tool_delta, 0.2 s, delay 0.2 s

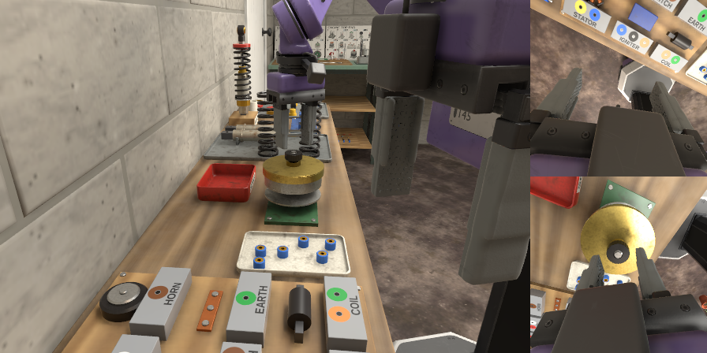R 54 208 681, 0 100 0, 89 0 46, 45. L 104 112 210, 0 100 -1, -18 1 98, 94. Base. Camera 352, 0 38 92, 100 1 0

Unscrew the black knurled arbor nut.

R500499525 L500500500 B500500500
